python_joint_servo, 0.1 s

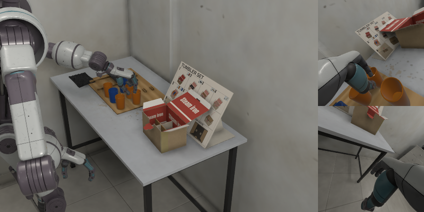R joints 3 53 -76 128 -31 -87 112, 171 -189 685, 0 1 -100, 91 -42 0, 97, tips 22 -1 153, 30 117 154, 6 117 154. L joints 18 53 -37 112 19 -35 35, 594 240 812, 25 -10 -96, -90 33 -27, 5, tips 21 -40 153, 24 -76 154, 8 -54 93. Torso joints 555. Base. Camera -42 -1665 1926, 33 79 -52, 92 -40 -1
right.servo_j([0.056, 0.926, -1.334, 2.242, -0.544, -1.520, 1.948])
right.gripper.move(0.097)
right.move_thumb(0.022, -0.001, 0.153)
right.move_index(0.030, 0.117, 0.154)
right.move_middle(0.006, 0.117, 0.154)
left.servo_j([0.316, 0.917, -0.643, 1.950, 0.338, -0.615, 0.604])
left.gripper.move(0.005)
left.move_thumb(0.021, -0.040, 0.153)
left.move_index(0.024, -0.076, 0.154)
left.move_middle(0.008, -0.054, 0.093)
torso.move(0.555)
base.move(0.000, 0.000, 0.000)

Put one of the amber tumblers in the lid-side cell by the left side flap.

right.servo_j([0.056, 0.926, -1.334, 2.242, -0.545, -1.520, 1.949])
right.gripper.move(0.098)
right.move_index(0.030, 0.116, 0.155)
left.servo_j([0.314, 0.918, -0.642, 1.949, 0.337, -0.614, 0.605])
left.move_thumb(0.021, -0.041, 0.153)
